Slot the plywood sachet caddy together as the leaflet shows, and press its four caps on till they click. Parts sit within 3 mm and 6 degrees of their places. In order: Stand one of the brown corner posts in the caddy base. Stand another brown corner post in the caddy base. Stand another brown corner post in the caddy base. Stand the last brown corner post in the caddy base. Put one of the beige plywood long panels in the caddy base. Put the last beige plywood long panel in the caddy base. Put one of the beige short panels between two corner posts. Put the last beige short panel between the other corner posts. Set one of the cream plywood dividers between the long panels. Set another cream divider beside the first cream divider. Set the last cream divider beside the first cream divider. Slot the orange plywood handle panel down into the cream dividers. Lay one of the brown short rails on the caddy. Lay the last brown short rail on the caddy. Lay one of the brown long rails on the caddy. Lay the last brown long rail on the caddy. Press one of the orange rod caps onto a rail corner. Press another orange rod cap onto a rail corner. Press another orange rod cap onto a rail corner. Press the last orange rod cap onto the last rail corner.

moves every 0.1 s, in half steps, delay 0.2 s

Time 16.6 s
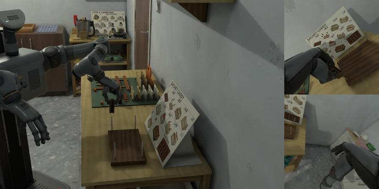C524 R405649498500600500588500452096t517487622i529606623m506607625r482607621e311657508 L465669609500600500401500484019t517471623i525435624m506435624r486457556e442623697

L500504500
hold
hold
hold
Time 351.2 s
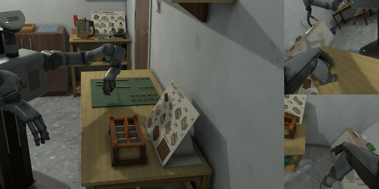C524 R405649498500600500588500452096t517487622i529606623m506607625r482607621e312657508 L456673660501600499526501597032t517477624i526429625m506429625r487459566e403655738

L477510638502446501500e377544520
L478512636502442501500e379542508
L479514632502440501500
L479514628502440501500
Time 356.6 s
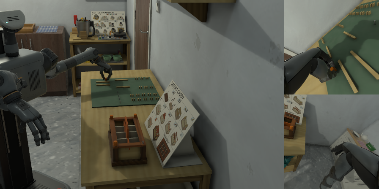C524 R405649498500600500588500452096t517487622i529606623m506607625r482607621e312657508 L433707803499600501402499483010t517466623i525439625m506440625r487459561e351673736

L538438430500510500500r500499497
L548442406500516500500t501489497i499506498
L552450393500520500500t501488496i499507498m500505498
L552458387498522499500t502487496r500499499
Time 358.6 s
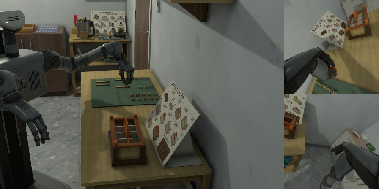C524 R405649498500600500588500452096t517487622i529606623m506607625r482607621e312657508 L479673688499600501425499566009t517466623i525440625m506441624r486458556e392660741

L535488370499520497500
L534488372496514499500
L532488372496506499500
L532488372e585484435
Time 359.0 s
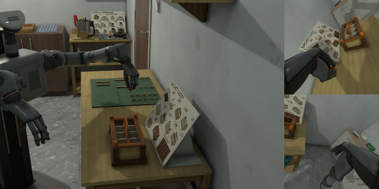C524 R405649498500600500588500452096t517487622i529606623m506607625r482607621e312657508 L486671660499600501436498577009t517466623i525440625m506441624r486458556e411648735

L532488372e583514420
L529492368e580528406
L525494367
L524494365
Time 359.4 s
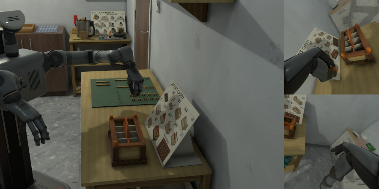C524 R405649498500600500588500452096t517487622i529606623m506607625r482607621e312658508 L493669633499600501437499578009t517466623i525440625m506441624r486458556e429648718

L524494365
L521496366
L519500365
L517504365t501488496i499508497
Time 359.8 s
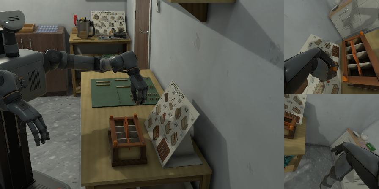C524 R405649498500600500588500452096t517487622i529606623m506607625r482607621e312657508 L499668605499600500437499578009t517466623i525439625m506441624r486458556e442650693

L516506364
L512510367
L511518371
L509526385
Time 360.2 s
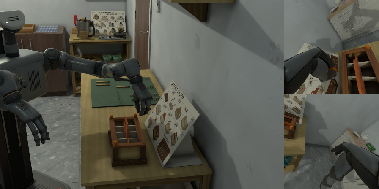C524 R405649498500600500588500452096t517487622i529606623m506607625r482607621e312657508 L503669577499600500437499577009t517466623i525440625m506441624r486458556e445647666

L505536409
L502538442
L501536473
L499530491
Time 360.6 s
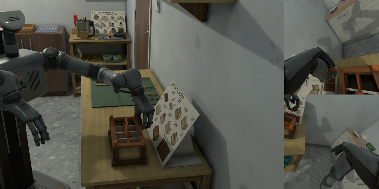C524 R404649497500600500588500452096t517487622i529606623m506607625r482607621e312657508 L505675555499600500437499578009t516466623i525440624m506441624r486458556e441644646

L499522497
L500512500
L500506500
L500504500
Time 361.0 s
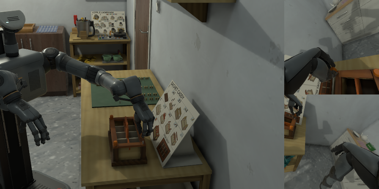C524 R405649498500600500588500452096t517487622i529606623m506607625r482607621e312658508 L505680553500600500437500577009t516466623i525440624m506441624r486458556e440647646

hold
hold
hold
L499504502
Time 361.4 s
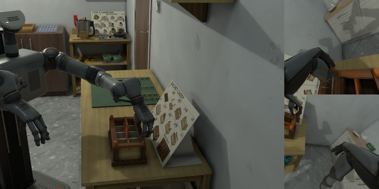C524 R405649498500600500588500452096t517487622i529606623m506607625r482607621e312658508 L505681553500600500437500577009t516466623i525440624m506441624r486458556e440647646

L501510503499500497500
L503512505497500497500
L501514504497498497500
L501512503
L500514500
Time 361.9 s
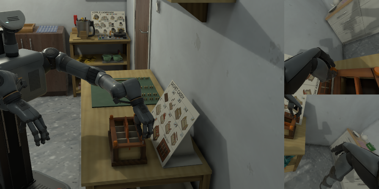C524 R405649498500600500588500452096t517487622i529606623m506607625r482607621e312658508 L505683554501600498437502577009t516466623i525440624m506441624r486458556e440649648

L500516500
L500518500
L500512500
L500506500
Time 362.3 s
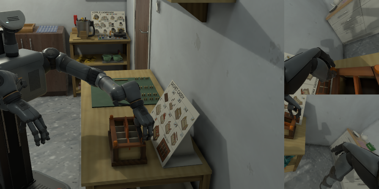C524 R405649498500600500588500452096t517487622i529606623m506607625r482607621e312658508 L505686554502600498436503577009t516466623i525440624m506441624r486458556e440651648

L500502500
hold
hold
L500502500t503478492i499512496m500510495r500500501
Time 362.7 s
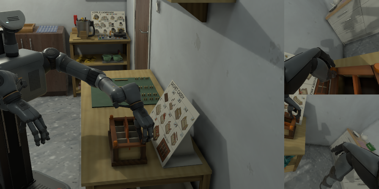C524 R405649498500600500588500452096t517487622i529606623m506607625r482607621e312658508 L505688554502600498436503577009t516466623i525440624m506441624r486458556e440651648

L500506500t505466483i498519492m500516491
L500512500t506462480i498521491m500518490
L500522500t506462480i498522491
L500532500r500500499
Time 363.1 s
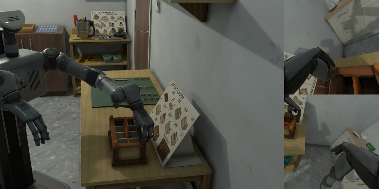C524 R404649498500600500588500452096t517487622i529606623m506607625r482607621e312657508 L505688554502600498436503577007t516465623i525440624m506442624r486458557e440652648

L502540501i498522490
L502546501t507462480i498521491
L502548501
L503550499
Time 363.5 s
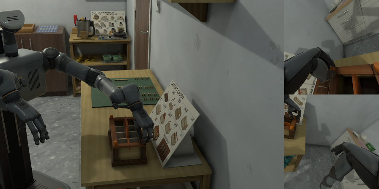C524 R404649498501600500588500452096t517487622i529606623m506607625r482607621e312657508 L505689554504600496436505577007t515464623i525441624m506442624r486458557e440653648

L503546499
R508506494 L503534499e499500502
L503522499
R506504496 L503510499
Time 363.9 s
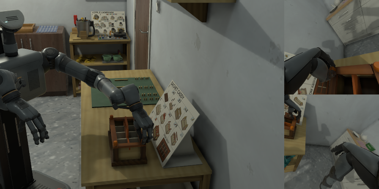C524 R404649498501600500588499452096t517487622i529606623m506607625r482607621e312658508 L505689554504600496436505577007t514464623i525441624m506442623r486458556e440652648

L503500499
L501498498
R503500499 L502498501
hold
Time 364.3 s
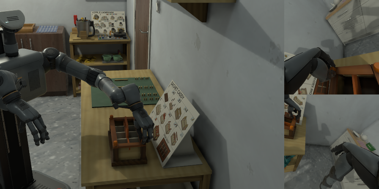C524 R404649498500600500588500452096t517487622i529606623m506607625r482607621e311658508 L505688554502600498436503577007t514464623i525441625m506442624r486458556e440651648

hold
L501498498
L501496498
L501494498
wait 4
Lt504480492i499511496m500510495
L500498500t500501500i500501500m500501500
Li500499500m500499500
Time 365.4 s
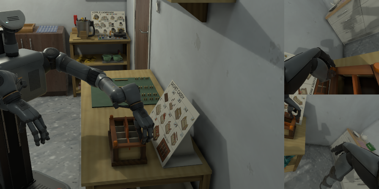C524 R404649498500600500588500452096t517487622i529606623m506607625r482607621e312657508 L505688554502600498436503577007t514464623i525441625m506441624r486458556e440651648

L502494501t500501500i500498500m500498500
L500476500t500500499i500498500m500498500
L499452504t500501500i500498500m500497500
L497428522t501508500i501492500m500492500r500501504
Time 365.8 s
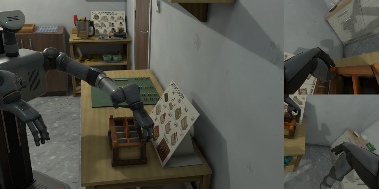C524 R404649498500600500588500452096t517487622i529606623m506607625r482607621e312657508 L505687554502600498436503577012t514468623i525438625m506440624r486458556e440650648

L493416546t501513501i501488500m500487500r500502506
L491418579t502517500i502484499m500483500r500502507
L488428608t501518500i502483499m500482500r500501506
L484444623t501518500i502483500m500482500r500500504e513500614
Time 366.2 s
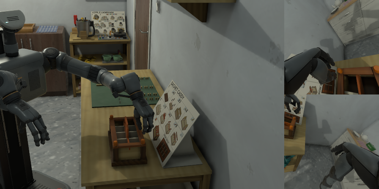C524 R404649497500600500588500452096t517487622i529606623m506607625r482607621e311657508 L504671560502600498436503577031t515476623i526429625m506429624r487459561e444647658

L484456625t500518500i502483500m500482500e504496615
L484470613t500518500i502483500m500482500r500500501
L486480594t500517498i501487500m500484500r500500501
L489494570t501511498
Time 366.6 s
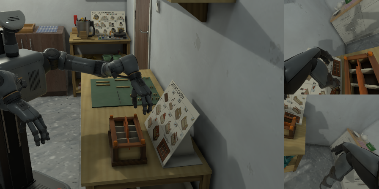C524 R405649498500600500588500452096t517487622i529606623m506607625r482607621e312657508 L501660586503600497436504577076t516499624i528407625m506406625r487460566e445647682

L495502547i500496499
L498506527
L499508515
L499506508
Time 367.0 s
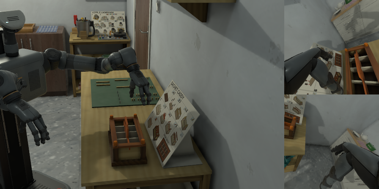C524 R404649498500600500588500452096t517487622i529606623m506607625r482607621e312658508 L499658599502600498436503577096t517513622i529396624m506393625r487460567e443648692

L499506504
hold
hold
hold
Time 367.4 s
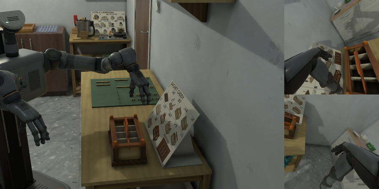C524 R404649498500600500588500452096t517487622i529606623m506607625r482607621e312658508 L499660601502600498436503577096t517513622i529394624m506393625r487460567e442648693

hold
hold
hold
hold
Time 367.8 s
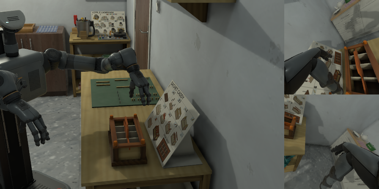C524 R404649498500600500588500452096t517487622i529606623m506607625r482607621e312658508 L499660601502600498436503577096t517513622i529394624m506393625r487460567e442648693

hold
L500500500
hold
hold
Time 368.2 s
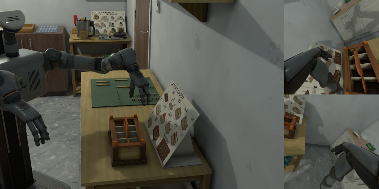C524 R404649498500600500588500452096t517487622i529606623m506607625r482607621e312658508 L499660601502600498436503577096t517513622i529394624m506393625r487460567e442648693

hold
hold
hold
hold
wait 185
done
